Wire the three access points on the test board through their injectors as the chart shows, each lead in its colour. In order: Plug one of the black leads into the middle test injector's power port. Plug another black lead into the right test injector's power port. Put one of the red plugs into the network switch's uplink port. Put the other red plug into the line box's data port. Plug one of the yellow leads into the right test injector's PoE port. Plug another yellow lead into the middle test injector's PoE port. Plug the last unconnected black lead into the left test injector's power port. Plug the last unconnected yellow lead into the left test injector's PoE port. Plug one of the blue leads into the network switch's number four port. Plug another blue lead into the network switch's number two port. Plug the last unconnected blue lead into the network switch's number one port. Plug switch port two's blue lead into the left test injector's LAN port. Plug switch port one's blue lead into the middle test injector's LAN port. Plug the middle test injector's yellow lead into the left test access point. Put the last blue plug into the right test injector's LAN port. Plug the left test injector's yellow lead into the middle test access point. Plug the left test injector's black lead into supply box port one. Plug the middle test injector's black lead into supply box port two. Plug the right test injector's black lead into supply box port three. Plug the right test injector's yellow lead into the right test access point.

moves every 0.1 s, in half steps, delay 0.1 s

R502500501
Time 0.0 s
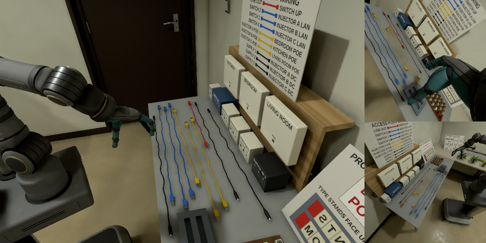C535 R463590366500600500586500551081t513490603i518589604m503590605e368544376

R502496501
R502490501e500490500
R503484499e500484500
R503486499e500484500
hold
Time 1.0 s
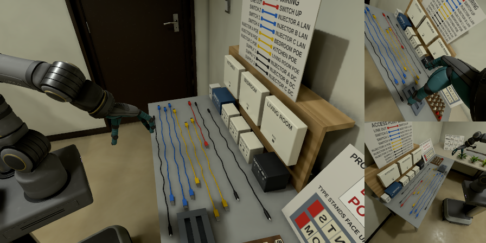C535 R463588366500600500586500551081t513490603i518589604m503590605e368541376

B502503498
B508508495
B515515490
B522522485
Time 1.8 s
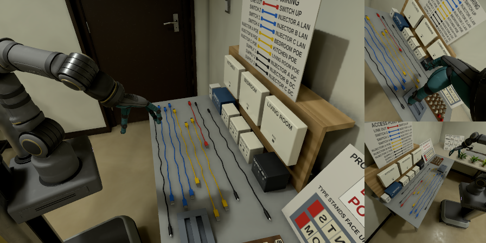C535 R467588379500600500589500545081t513490603i518589604m503590605e373541393

B547547469
B550550467
B552552465
B553552465
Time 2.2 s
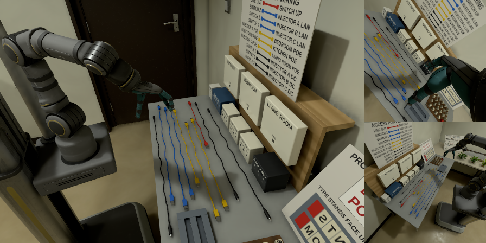C535 R475588396500600500593500537081t513490603i518589604m503590605e382541417

B552551466
B550549467
B547547468
B543543471
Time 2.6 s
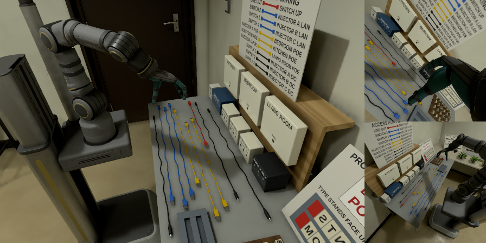C535 R485588414500600500596500528081t513490603i518589604m503590605e395541444

B539539474
B534534478
B528529481
B521522486
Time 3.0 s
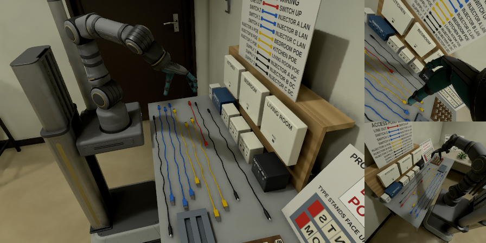C535 R494588426500600500598500521081t513490603i518589604m503590605e406541464

B514514490
B507507495
hold
hold
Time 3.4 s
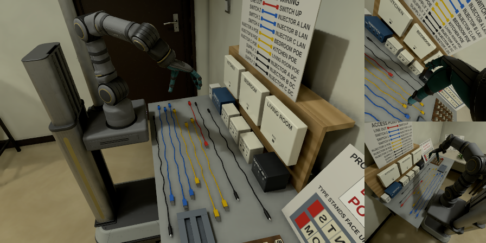C535 R497588430500600500598500518081t513490603i518589604m503590605e411541471

hold
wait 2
Rm500498500
Ri498500500m500483498
Ri496500500m500460486
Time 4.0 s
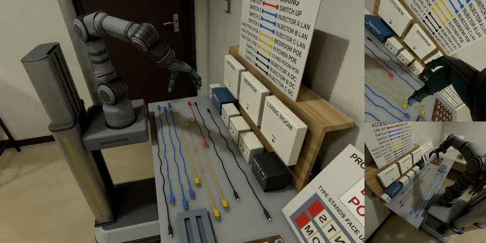C535 R497588429500600500598500518081t513490603i518589604m503589605e411541471

Ri496500500m501452466
Ri497500500m502466461
Rm502486471
Rm501497487
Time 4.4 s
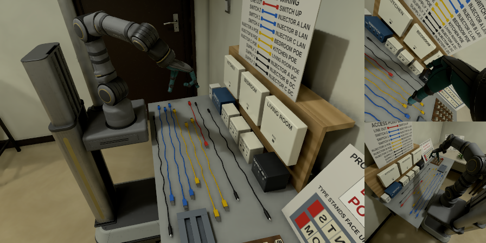C535 R497588429500600500598500518062t513490603i514589604m504540576e411541471

hold
Rt500501500i500499500
R508502502500502500500t500506501i500494501
R516508504500504500500t500509499i499489497
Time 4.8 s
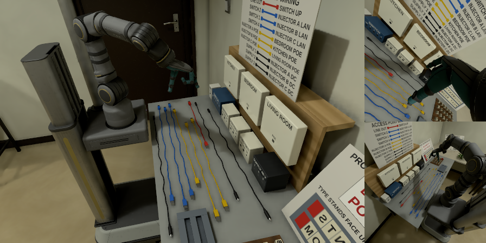C535 R497588429500600500598500518059t513490603i513588604m505537563e411541471

R534518512500512500500t500512494i500485489
R554530521500520500500t500513488i500487487
R574544535500528500500t500511488i501490490
R583554549500534500500t501511492i501490496
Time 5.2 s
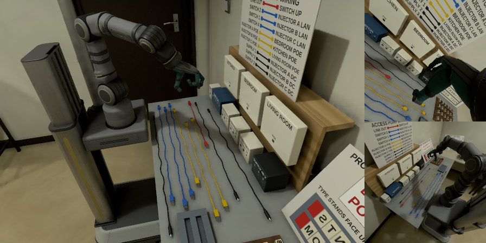C535 R504591432500600500600500510035t513506596i513570594m505537563e413541471

R577560564500540500500t501511496i501490499
R565564576498542499500t501510499i501488500
R548566589498544499500t501511499i501495500
R536568596499544497500i500495500
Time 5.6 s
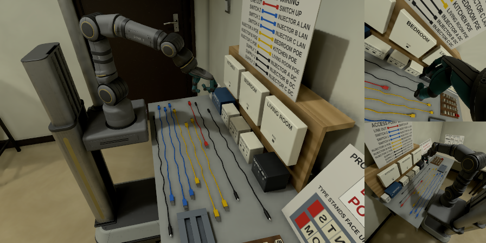C535 R517603443499600500599501485017t514518591i514557592m505537563e418541470

R521566601499544497500i500498500
R507568602501544498500t499496499i501494498m500500499
R490566603501544498500t499493500i500499500
R477566602500544500500t500501500
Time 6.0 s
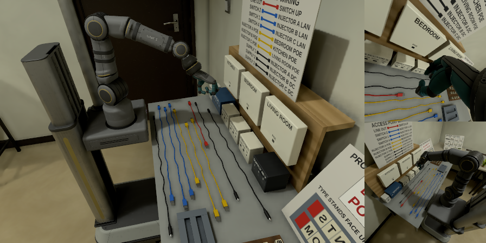C535 R520615462499600500591501459010t514522590i515553591m505537562e421541472

R466562598500544500500t500503501
R459560597501542498500m500500501
R459558597501540498500t500502499i500498499
R464556601500538500500t501510496i502490495m500500498
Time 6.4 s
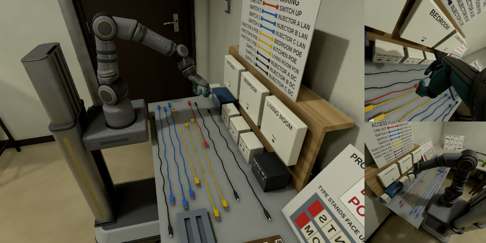C535 R514627480500600500577500437009t514523591i515554592m505537562e426541473

R473552597500536500500t500501500i500501500m499500500
R479544589500530500500
R486534570500522500500m500500501
R492522546502514501500
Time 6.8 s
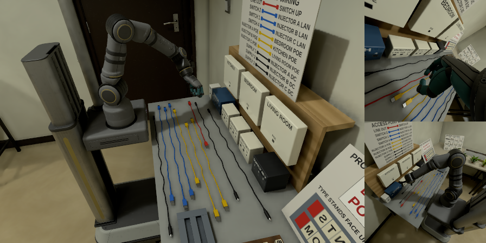C535 R509636497500600499562499422006t514526590i515553591m505536562e440545473

R496512523502508501500
hold
hold
hold
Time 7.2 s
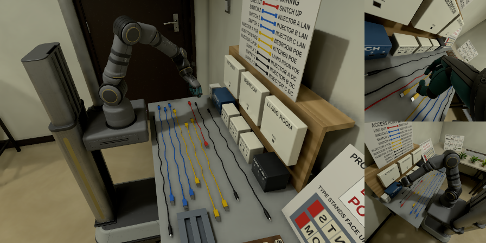C535 R508638502500600500558500419008t514525591i515555592m505536562e446547475

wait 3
R503498499
hold
hold
R501500498
hold
hold
R503502499500498500500
R505504503501492498500
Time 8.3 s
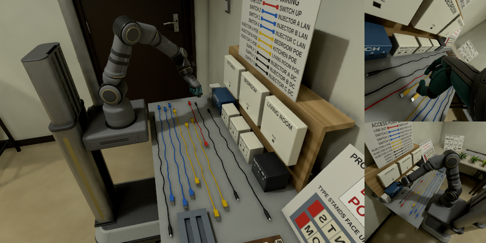C535 R508638502500600500558500419008t514525591i515555592m505536562e446547475

R511508509503480499500
R519514515505466498500
R525520521506454497500
R530524524509446496500e505502487
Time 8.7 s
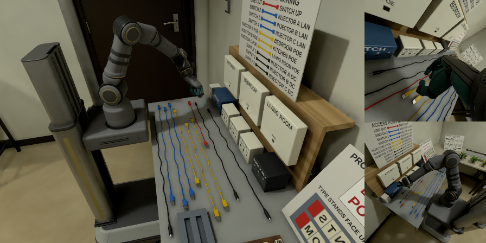C535 R510639503500600501567501426008t514525591i515555592m505536562e446547474

R531526527509440496500
R533526528509438496500
R532526529509438496500
R533526528509438496500
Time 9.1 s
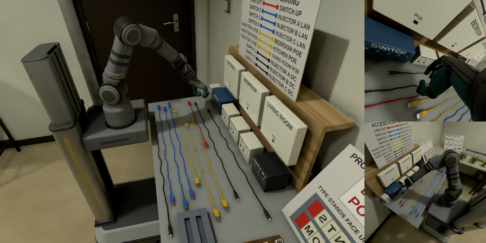C535 R516644508501600506589502454008t514525591i515555592m505536562e447548472

R533528528509438496500
R534528526509438496500
R531526527509442496500
R528524523508448498500
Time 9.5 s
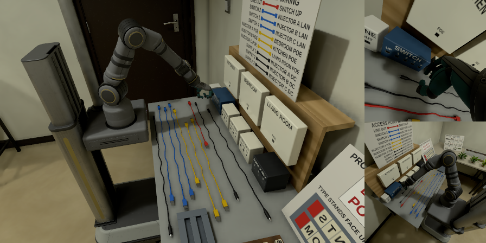C535 R521649514499599511600501491008t514525591i515555592m505536562e451550470

R521518516508460498500
R515512511505474498500e523516483
R509506505503486499500
hold
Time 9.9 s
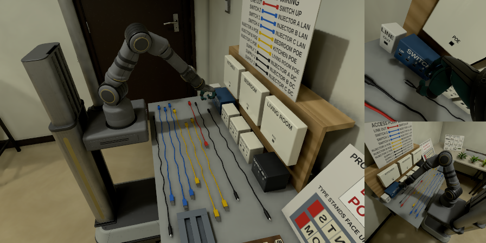C535 R525653517497599515598500518008t514525591i515555592m505536562e457553467

hold
hold
R501504498
R503512499
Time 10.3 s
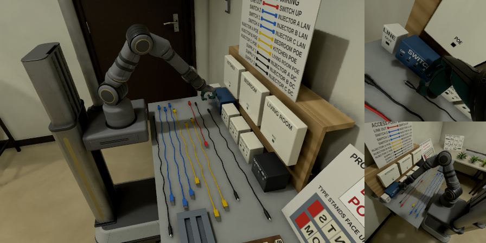C535 R526653518497599515598500521008t514525591i515555592m505536562e458554466

R503528499
R503542499
R503552499
R504554500
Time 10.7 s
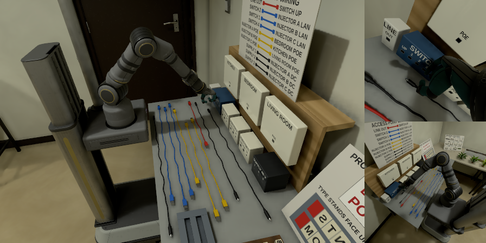C535 R526659518497599515598500521008t514525591i515555592m505536562e461557465

R504554500
R503550502
R502538501
R501524498
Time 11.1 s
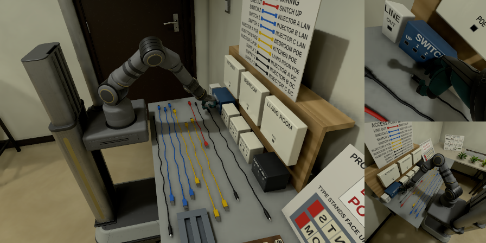C535 R527669518497599515598500521008t514525591i515555592m505536562e468565461

R501510498
hold
hold
R500500500i500499500
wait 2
R500504500502500501500
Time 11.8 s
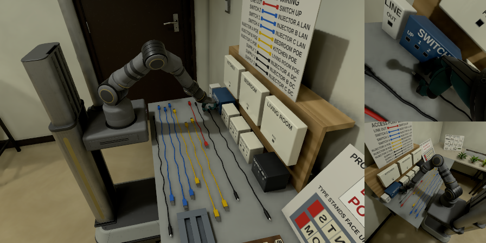C535 R527671518497599515598500521008t514524591i515554592m505536562e470568460

R501508498
R501510498
R501510498
R498510499
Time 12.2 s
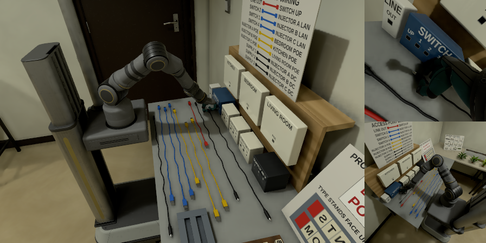C535 R527672518497599516598500521008t514524591i515554592m505536562e471569460

R498510499
R500510500
R501510498
R501512498
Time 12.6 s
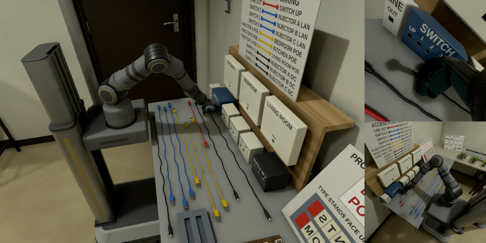C535 R527674518497599516598500521008t514524590i515554592m505536562e472571459

R501498498t501500500
Ri500501501
Rt500500501
hold
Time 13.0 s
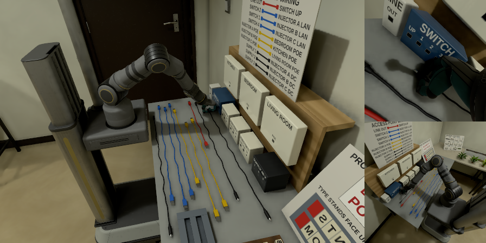C535 R527674518497599516598500521008t515525591i515554592m505536562e472571459

hold
R500500500
hold
R500498500
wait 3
Rt500505500i500494500
hold
Ri501494500
Rt500499500
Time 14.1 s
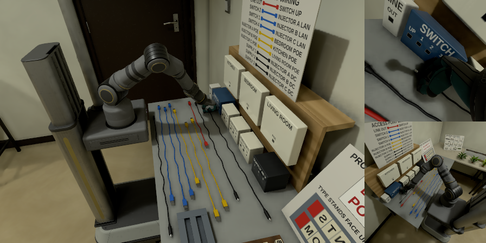C535 R527674518497599516598500521003t515528591i515550593m505536562e472570459

Rt500499499i500497498
Rt501502498i501496497m500500498
Rt501505497i501495496m500500497
hold
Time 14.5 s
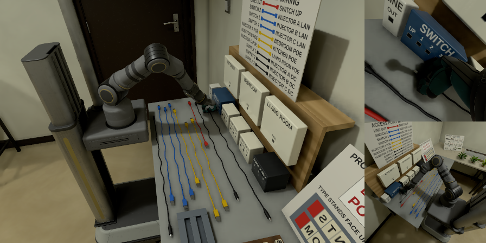C535 R527674518497599516598500521003t515527590i516548591m505537561e472570459

Rt501506497i501494498m500500497
hold
Rm500500497
Rt500506498
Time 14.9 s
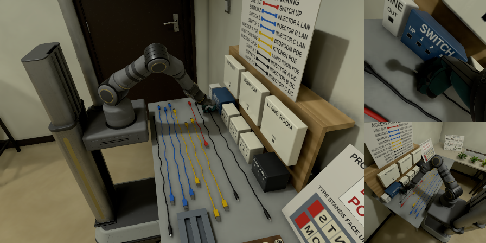C535 R527674518497599516598500521002t515528589i516547592m505537558e472570459

Rm500500497
hold
R501496498
R500492500m500501498
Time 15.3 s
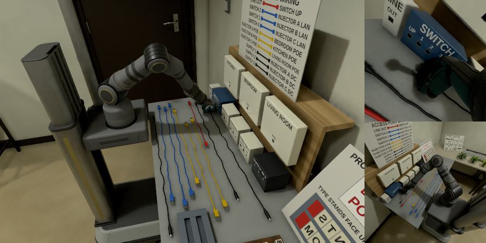C535 R527674518497599516598500521001t514528590i516548592m505537555e472570459

R500482500
R500468500
R499454502
R495446504
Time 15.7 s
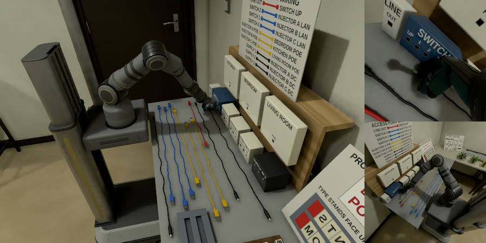C535 R527670518497599516598500521002t514528590i516548592m505538553e470568460

R489442512500502500500
R479442520
R469448535500504500500
R458454550500504500500
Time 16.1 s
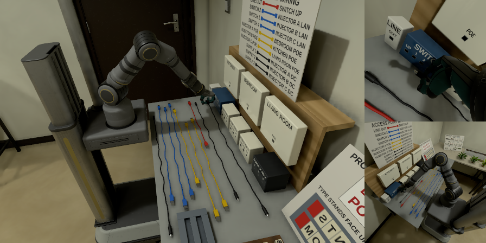C535 R524660521497599516598500520002t514528590i516548592m505538553e464560463

R453464554500508500500
R456472549500512500500
R469482522500522500500
R490486485500530500500
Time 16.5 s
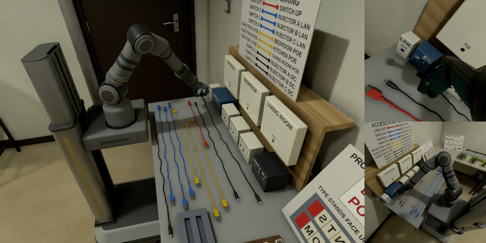C535 R517653530498599516599499514002t514528590i516548592m505538553e458554469

R511490444500538500500
R528492413500544500500
R537496397499548502500
R539500391499550502500t502505498
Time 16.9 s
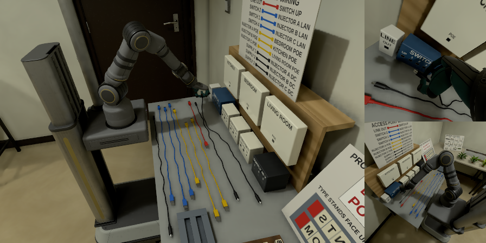C535 R519652520502599516599499489002t514528590i516548592m505538553e455552469

R538500388500550500500
R535500389500550500500
R532498387500550500500
R527500387500552500500
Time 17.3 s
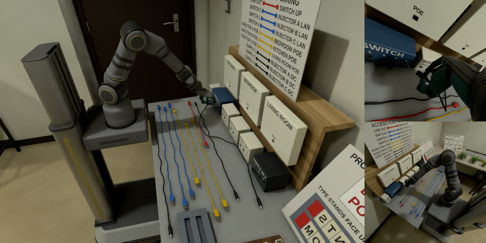C535 R525652500507599515591500459002t516528590i516547592m505538553e453551466

R523500386498552499500
R520500387498552499500
R518500386500552500500
R515500387500552500500e508508474
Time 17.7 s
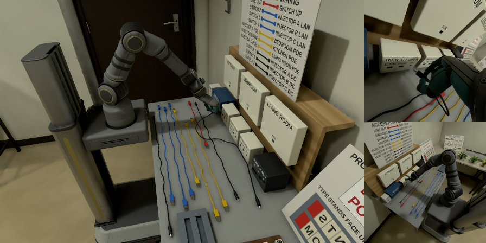C535 R529652479512599512573500432002t516528590i516547592m505538553e453551463

R513506388499552502500e514514471
R512512392497552501500
R515526405500548500500
R518536423498544499500
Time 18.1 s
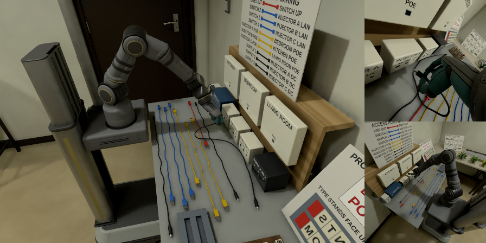C535 R531653459514599508547500412002t516528590i516547592m505538553e455553459

R521546446500538500500
R526548466498532499500
R527544485500524500500
R526536499498516499500
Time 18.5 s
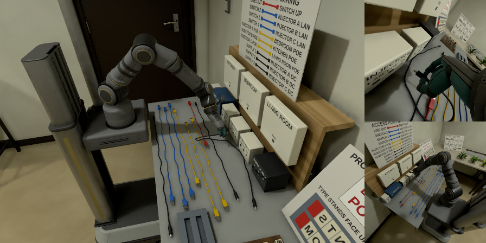C535 R535661449516599504525500403002t516528590i516547592m505538553e463560456

R521528503500512500500
R514520503
R508510502500504500500
hold
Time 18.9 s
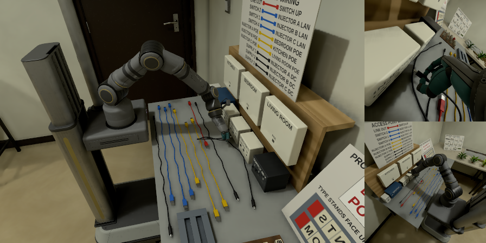C535 R539666449516599503518500402002t516528590i516547592m505538553e469567456

R502500501
hold
hold
hold
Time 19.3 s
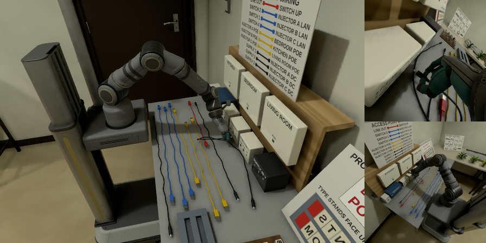C535 R539667449516599503518500402002t516528590i516547592m505538553e469567457

hold
R503500499
R505500498500502500500
R507498499
R509498500500504500500
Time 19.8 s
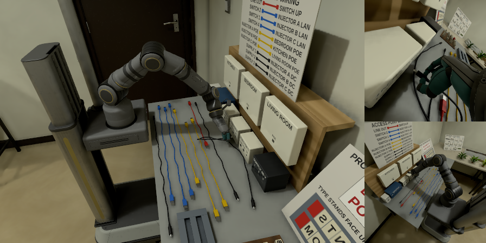C535 R540667449516599503517500402002t516528590i516547592m505538553e469568457

R509498500
R511500501
R511500501
R509500500
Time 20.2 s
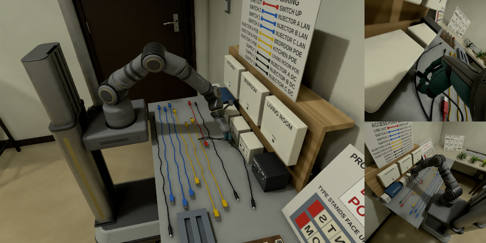C535 R541666449516599502516500401002t516528590i516547592m505538553e470569457

R509498500
R509498500
R508500502
R506500501
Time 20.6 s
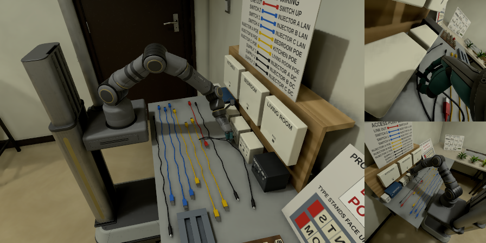C535 R543666450516599503516500401002t516528590i516547592m505538553e471570457

R506500501
R506498501
R508500502
R508500502
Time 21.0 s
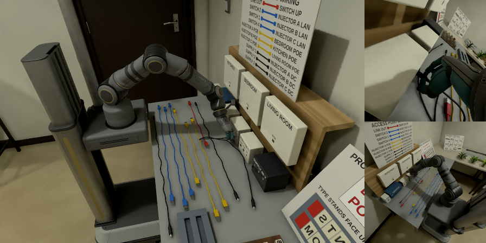C535 R544666450516599502516500401002t515528590i516548592m505538553e472570457

R500500500
hold
hold
hold
